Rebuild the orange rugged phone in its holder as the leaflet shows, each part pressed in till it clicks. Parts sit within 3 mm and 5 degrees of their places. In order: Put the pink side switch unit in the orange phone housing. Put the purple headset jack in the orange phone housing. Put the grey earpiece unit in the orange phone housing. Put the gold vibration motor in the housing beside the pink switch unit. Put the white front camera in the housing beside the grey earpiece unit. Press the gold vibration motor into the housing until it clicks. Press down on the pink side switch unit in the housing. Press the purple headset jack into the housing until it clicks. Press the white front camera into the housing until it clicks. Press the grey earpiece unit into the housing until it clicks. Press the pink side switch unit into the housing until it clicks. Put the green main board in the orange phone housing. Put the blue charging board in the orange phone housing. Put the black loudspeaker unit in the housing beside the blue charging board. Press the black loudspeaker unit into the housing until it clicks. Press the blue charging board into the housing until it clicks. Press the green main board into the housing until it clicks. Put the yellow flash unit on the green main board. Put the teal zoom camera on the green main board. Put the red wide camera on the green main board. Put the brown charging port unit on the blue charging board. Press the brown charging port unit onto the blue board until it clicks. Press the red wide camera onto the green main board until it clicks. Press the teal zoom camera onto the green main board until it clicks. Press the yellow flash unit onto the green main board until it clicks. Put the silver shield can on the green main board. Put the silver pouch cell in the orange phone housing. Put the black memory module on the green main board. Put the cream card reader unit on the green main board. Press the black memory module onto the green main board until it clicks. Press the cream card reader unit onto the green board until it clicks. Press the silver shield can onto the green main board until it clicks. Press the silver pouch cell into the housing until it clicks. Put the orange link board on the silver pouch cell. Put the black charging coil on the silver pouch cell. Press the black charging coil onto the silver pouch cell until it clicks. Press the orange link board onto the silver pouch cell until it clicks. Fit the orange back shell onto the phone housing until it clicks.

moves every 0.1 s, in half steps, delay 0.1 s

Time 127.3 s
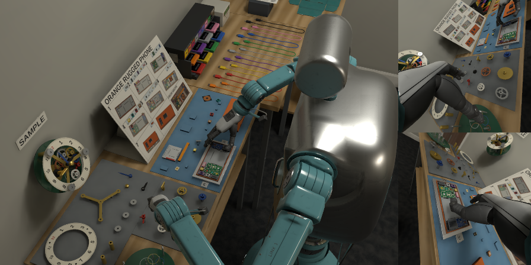C547 R527803517500600500406500467036t571583587i522636604m503632620e606758571 L476777417500600500549500413096t515512623i521394624m504394625e527734337

Rt494510492i502500500m500506495
Rt497494505i495479517m499478513
Rt493478513i491446528m499431514
Rt482465512i493421520m501406479
Rt470457501i497436507m503428453
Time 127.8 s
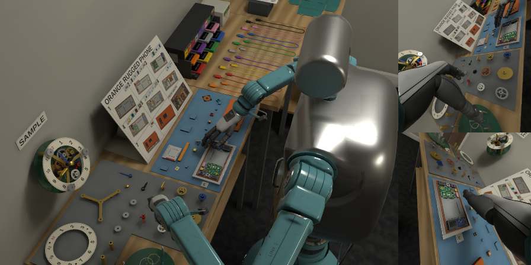C547 R526803517500600500406500467008t557593583i519617619m503615624e606758571 L476777417500600500549500413096t515512623i521394624m504394625e527734337

Rt472466495i501465498m502469456
Rt482478494i501488498m501494480
Rt492491496i500497499m500499493
Rt496497497i500497499
Rt497497498i500495499m500500499
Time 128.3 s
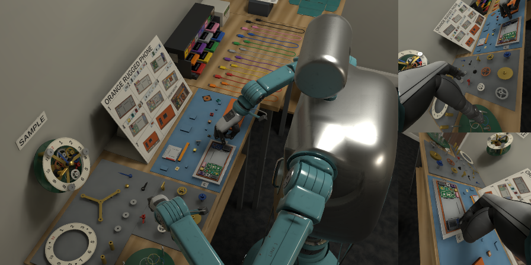C547 R527803517500600500406500467000t523547582i517553626m506543575e606758571 L476777417500600500549500413096t515512623i521394624m504394625e527734337

hold
hold
hold
hold
R502502499500504500500
R504506498500510500500
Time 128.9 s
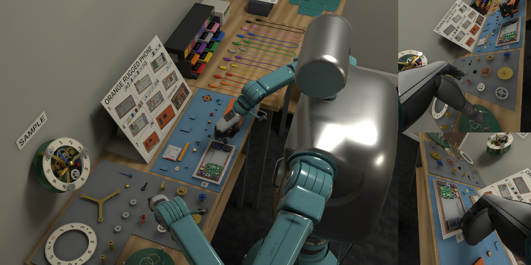C547 R527803517500600500406500467000t521544580i517546624m506543574e606758571 L476777417500600500549500413096t515512623i521394624m504394625e527734337

R507508497500516500500
R507510495500520500500
R507510495500518500500
R506506498500514500500
R504506498500508500500
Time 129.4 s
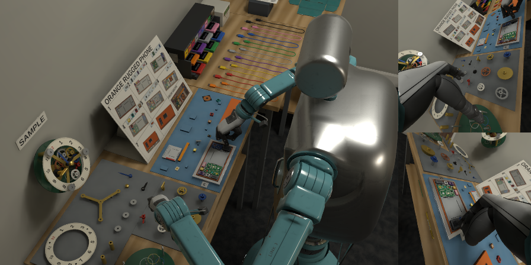C547 R528805516500600500402500480000t521544580i517546624m506543574e608761568 L476777417500600500549500413096t515512623i521394624m504394625e527734337

R502508499
R500516500
R500524500
R502526499i500502501
R504532500i500502501
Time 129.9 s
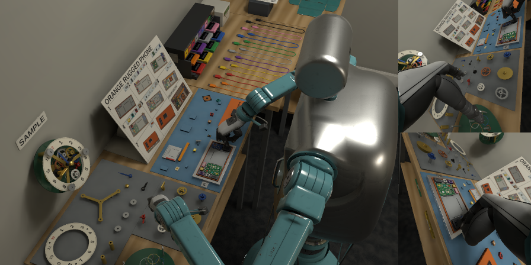C547 R528807516499600500401499484000t521544580i518544623m506543574e609763567 L476777416500600500549500413096t515512623i521394624m504394625e527734337

R506532500i499503501
Ri499505502
hold
Ri499506502
R511528500i499508503
R511512500
R509496501i498509503
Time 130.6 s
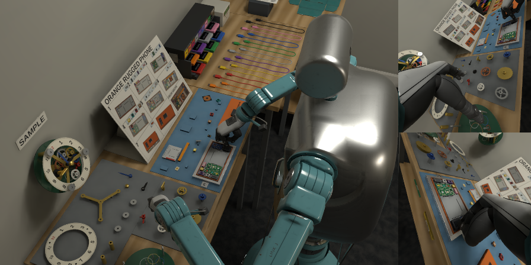C547 R527807516498600500401498484000t521543581i518542622m506543574e609763567 L476777416500600500549500413096t515512623i521394624m504394625e527734337

R497490503i498510503
R480490508i498508502
R462494513i500501500
R451500518i501497499
R465506514i500497499
